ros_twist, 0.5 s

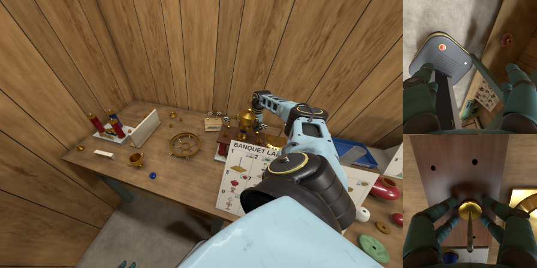R 363 -689 807, 0 -1 -100, -87 -49 0, 40, tips 18 -28 131, 19 28 131, -19 28 131, -19 -28 131. L 239 171 709, 11 -37 -92, 67 -65 34, 112, tips 19 66 131, 19 -66 131, -19 -66 131, -19 66 131. Base. Head -42 45. Camera 112 -56 1374, 53 -47 -71, -67 -74 0

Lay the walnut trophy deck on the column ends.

right_twist: {linear: {x: 0.000, y: 0.000, z: 0.000}, angular: {x: 0.00, y: 0.00, z: 0.00}}
right_gripper: {position: 0.016}
right_thumb: {thumb_x: 0.000, thumb_y: 0.026, thumb_z: -0.004}
right_index: {index_x: 0.000, index_y: -0.032, index_z: -0.007}
right_middle: {middle_x: 0.000, middle_y: -0.035, middle_z: -0.007}
right_ring: {ring_x: 0.000, ring_y: 0.035, ring_z: -0.007}
left_twist: {linear: {x: 0.000, y: 0.000, z: 0.000}, angular: {x: 0.00, y: 0.00, z: 0.00}}
left_gripper: {position: 0.112}
left_thumb: {thumb_x: 0.000, thumb_y: 0.000, thumb_z: 0.000}
left_index: {index_x: 0.000, index_y: 0.000, index_z: 0.000}
left_middle: {middle_x: 0.000, middle_y: 0.000, middle_z: 0.000}
left_ring: {ring_x: 0.000, ring_y: 0.000, ring_z: 0.000}
cmd_vel: {linear: {x: 0.000, y: 0.000}, angular: {z: 0.000}}
head: {pan: 0.00, tilt: 0.00}
